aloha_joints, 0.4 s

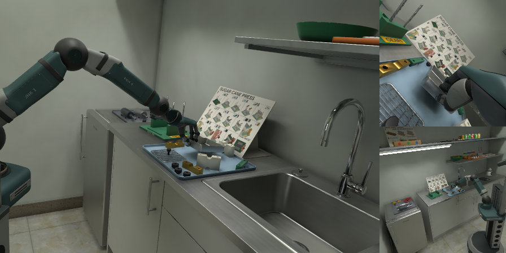R joints 55 37 86 1 -6, 482 -593 983, 13 -31 -94, 61 -73 33, 0, tips 15 39 122, 21 51 124, 5 52 125. Torso joints 571. Base. Camera -771 -561 1371, 97 -1 -25, 2 -99 12
[0.968, 0.645, 1.496, 0.019, -0.110, 0.00, 0.015, 0.039, 0.122, 0.021, 0.051, 0.124, 0.005, 0.052, 0.125, 0.571, 0.000, 0.000, 0.000]

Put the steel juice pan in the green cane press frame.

[1.079, 0.558, 1.517, 0.069, -0.107, 0.00, 0.020, 0.070, 0.105, 0.018, 0.027, 0.110, 0.005, 0.037, 0.116, 0.571, 0.000, 0.000, 0.000]
